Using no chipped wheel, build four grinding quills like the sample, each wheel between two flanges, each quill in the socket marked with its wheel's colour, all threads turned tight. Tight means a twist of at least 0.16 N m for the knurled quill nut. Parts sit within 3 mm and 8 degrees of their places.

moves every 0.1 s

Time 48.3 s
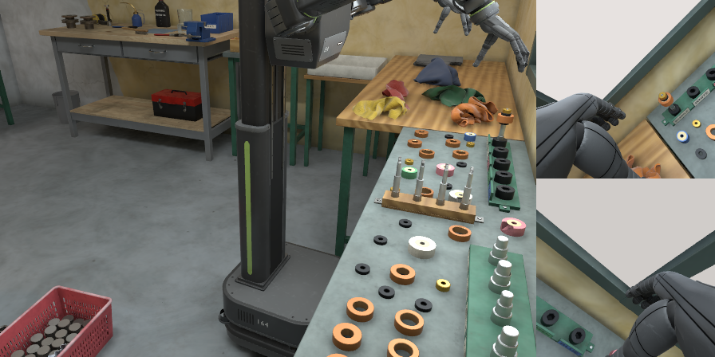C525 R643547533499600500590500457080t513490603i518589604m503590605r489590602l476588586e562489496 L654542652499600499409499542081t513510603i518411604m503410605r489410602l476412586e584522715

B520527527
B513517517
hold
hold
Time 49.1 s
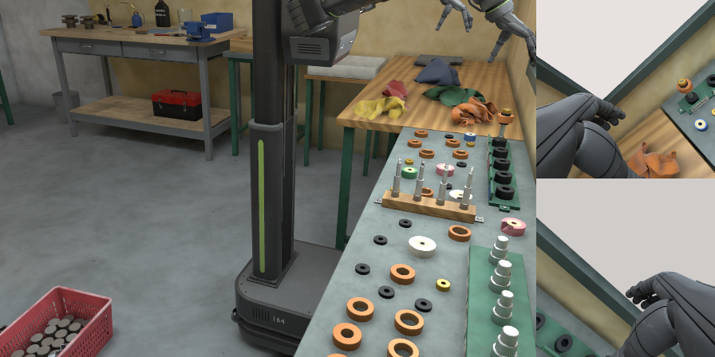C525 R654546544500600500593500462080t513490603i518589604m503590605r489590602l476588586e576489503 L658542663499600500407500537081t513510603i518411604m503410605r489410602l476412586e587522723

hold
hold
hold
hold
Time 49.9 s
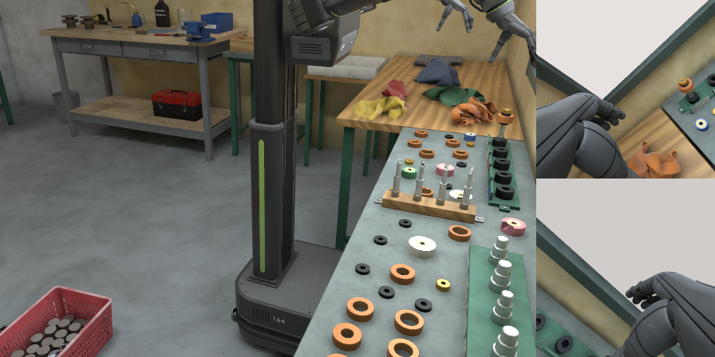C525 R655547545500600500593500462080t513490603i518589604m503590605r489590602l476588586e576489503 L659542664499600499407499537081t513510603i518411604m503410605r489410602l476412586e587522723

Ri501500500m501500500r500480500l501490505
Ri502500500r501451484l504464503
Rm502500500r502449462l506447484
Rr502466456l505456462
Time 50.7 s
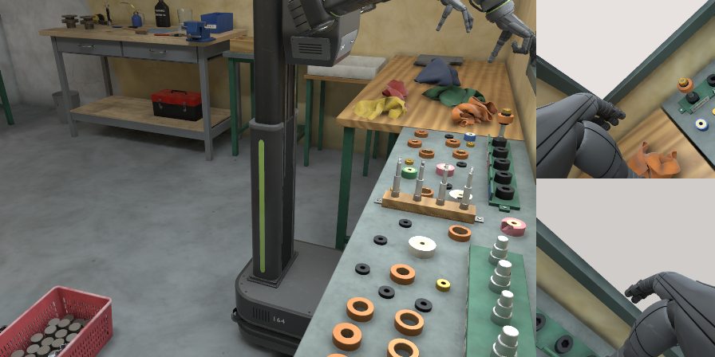C525 R655547544500600500593500462080t513489603i520589604m505590605r491533559l482532552e576489503 L659542664499600499407500537081t513510603i518411604m503410605r489410602l476412586e587522723

Rl500500498 Li499500500m500508500r500503501
Li497500500m500529494r500520500l501510505
Rr500500498 Li496500500m501547476r501549484l504536503
Li496500500m502543464r502552462l506553484
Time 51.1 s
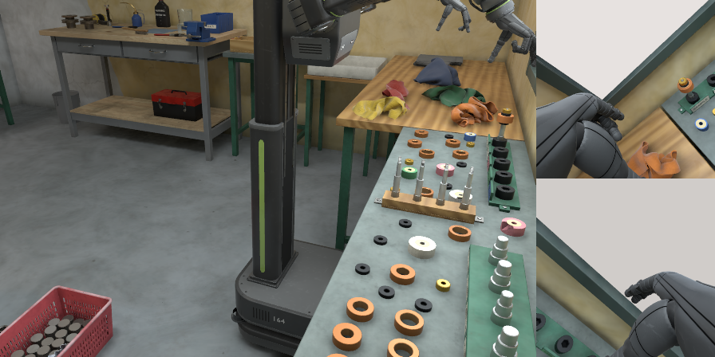C525 R655547544500600500593500462080t513489603i520589604m505590605r491533556l482532550e576489503 L659542664499600499407500537068t513510603i515411604m503449592r490445597l479435592e587522723

Lm502525467r502535457l505544462
Lm501508481
Lm500502492
Lm500500495l500499492
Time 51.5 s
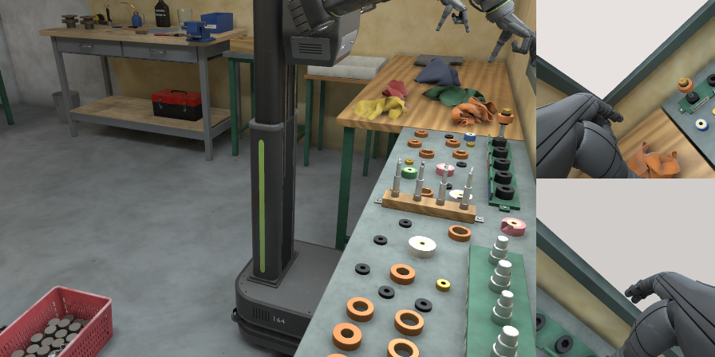C525 R655547544500600500593500462080t513489603i520589604m505590605r491533556l482532550e576489503 L659542664499600499407500537060t513511603i513412604m505464565r492467559l482468554e587522723

L498500501r500500498l500499497
L498509508l500499497
L497527522501502500500r500500498
L493551537502504500500e464531506
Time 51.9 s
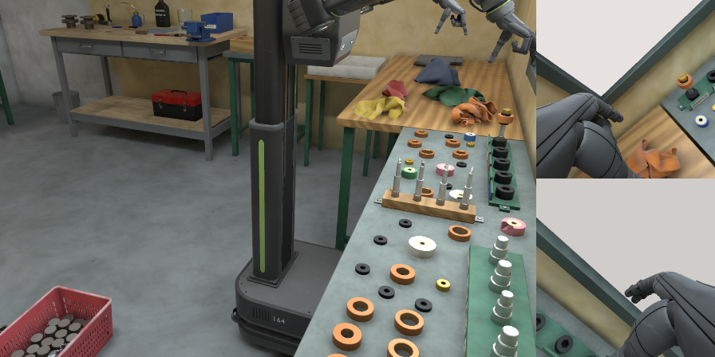C525 R655547544500600500593500462080t513489603i520589604m505590605r491533556l482532550e576489503 L659546667499600500408499538060t513511603i513412604m505463563r492467557l482467550e585524724

L486570545501506500500e451544504
L481577541500507499500r500499499e448551499
L481566528500506499500e457543496
L486543514500505499500
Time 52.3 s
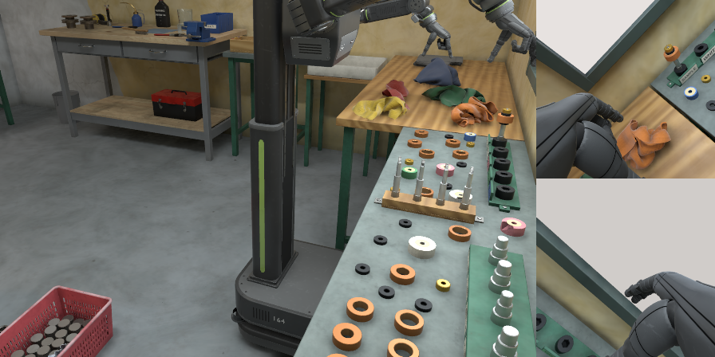C525 R654546545500600500593500462080t513489603i520589604m505590605r491533556l482532550e576489503 L654569680500600500410500545060t513511603i513412604m505463563r492467556l482467550e569538724

hold
hold
L498501500500500500500
hold
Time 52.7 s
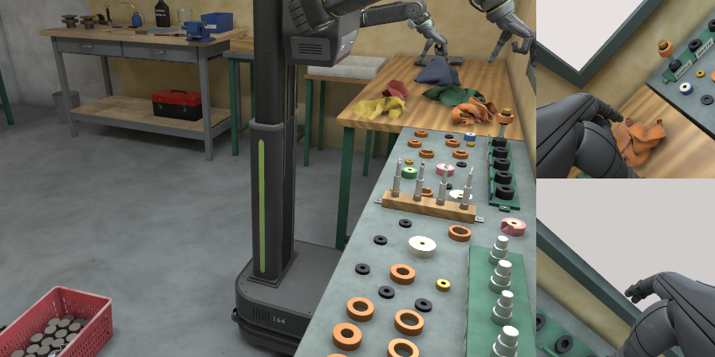C525 R655547544500600500593500462080t513489603i520589604m505590605r491533556l482532550e576489503 L653572680500600500411500546060t513511603i513412604m505463563r492466556l482467550e566541723

L498499500
hold
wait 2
L497498498
hold
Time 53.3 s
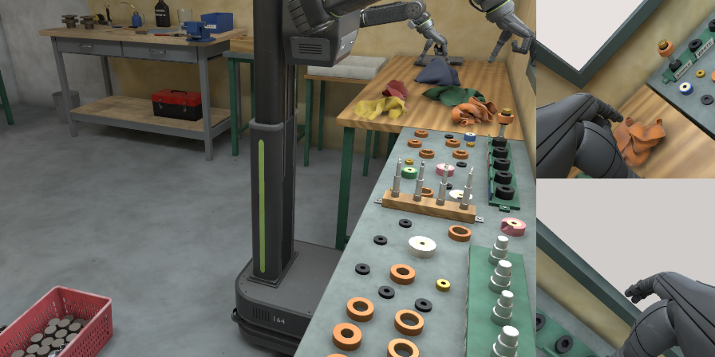C525 R655547544500600500593500462080t513489603i520589604m505590605r491533556l482532550e576489503 L652572680500600500411500546060t513511603i513412604m505463563r492466556l482467550e566541723

hold
hold
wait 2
R497501501502500500500
R494503504505501502500
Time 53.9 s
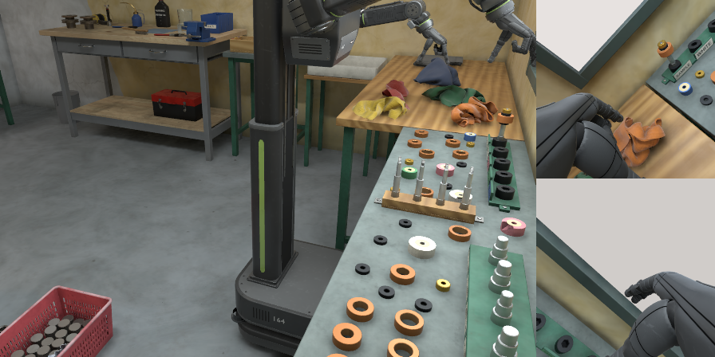C525 R655547545500600500593500462080t513489603i520589604m505590605r491533556l482532550e576489503 L652572680500600500411500546060t513511603i513412604m505463563r492466556l482467550e566541723

R490506509510502504500e499501498
R485509514516503506500e497500497
R480511520522505509500e495500495
R476512527528507511500e494502493
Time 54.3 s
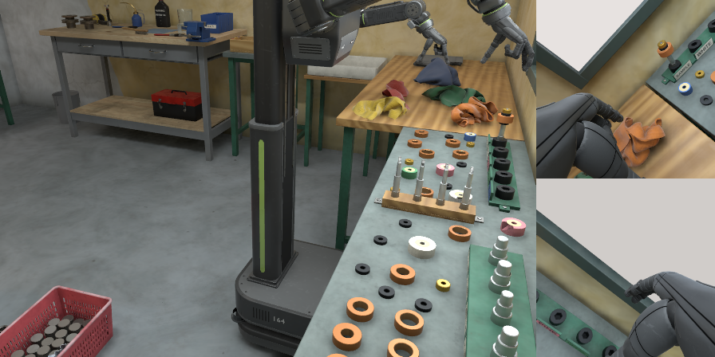C525 R651549549494599514591511461080t513489603i520589604m505590605r491533556l482532550e575489502 L652572680500600500411500546060t513511603i513412604m505463563r492466556l482467550e566541723

R472510532534509514500e493504491
R470506538540512516500e491505489
R469499541546516518500e488505487
R470490543550521520500e487506486
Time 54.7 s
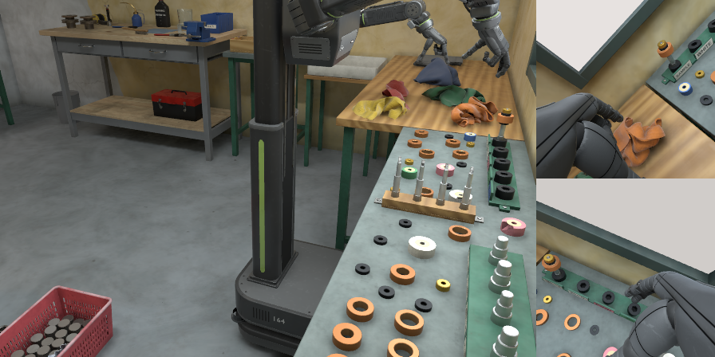C525 R641552561482583553582542461080t513489603i520589604m505590605r491533556l482532550e572490499 L652572680500600500411500546060t513511603i513412604m505463563r492466556l482467550e566541723

R473480543554526523500e485507485
R479470539556531526500e484508484
R488462531558536529500e483508484
R498457520560541531500e482508484
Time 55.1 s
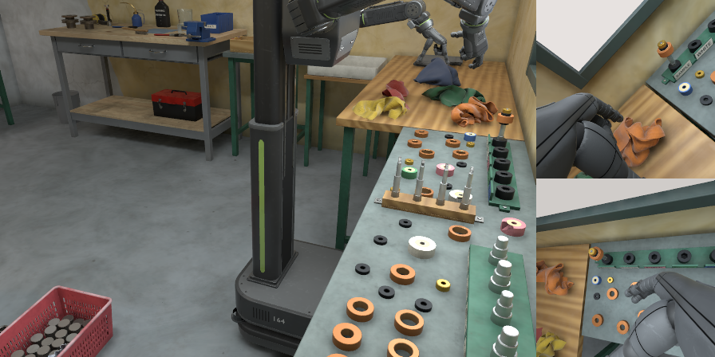C525 R634543576490535593554580476080t513489603i520589604m505590605r491533556l482532550e568492494 L652572680500600500411500546060t513511603i513412604m505463563r492466556l482467550e566541723

R508456506560546535500e480510483
R516461490559550538500e479511483
R522470474557552542500e478512483
R525483460555554546500e478512484
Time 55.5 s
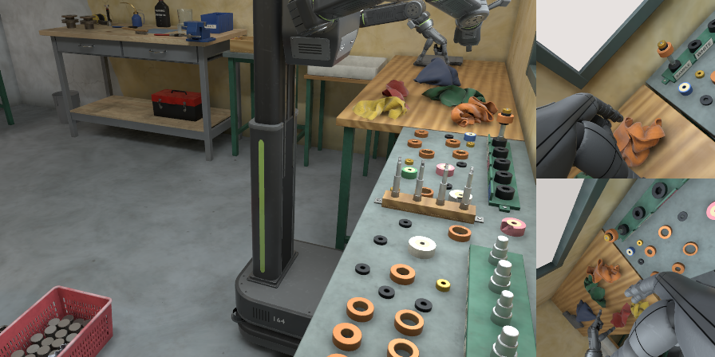C525 R640528576538479590514598517080t513489603i520589604m505590605r491533556l482532550e561494489 L652572680500600500411500546060t513511603i513412604m505463563r492466556l482467550e566541723

R523500448553555549500e478512485
R516518441550555552500
R505535439546554555500
R492549442543552558500e477510488
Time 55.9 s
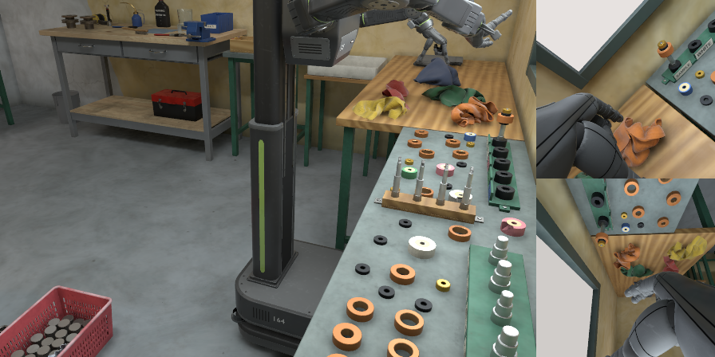C525 R649531557591481536489574567080t513489603i520589604m505590605r491533556l482532550e554498484 L652572680500600500411500546060t513511603i513412604m505463563r492466556l482467550e566541723

R477558449539549559500e479510490
R462563459536545559500e479509491
R449563470533541559500e480509492
R440559481531536558500e481507493
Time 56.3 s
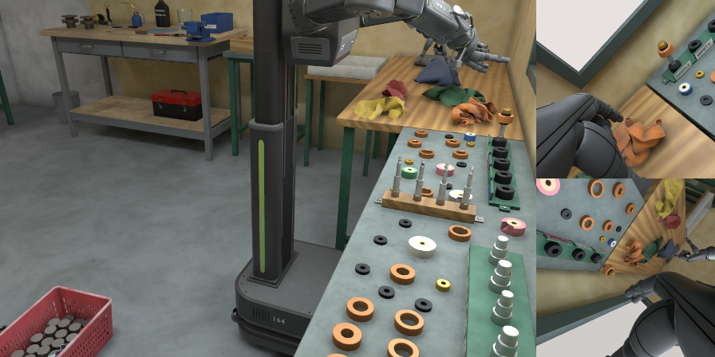C525 R640551541592539489496535594080t513489603i520589604m505590605r491533556l482532550e547501481 L652572680500600500411500546060t513511603i513412604m505463563r492466556l482467550e566541723

R434551492528532556500
R432541501526527552500
R433531508523522548500
R437522512520518544500
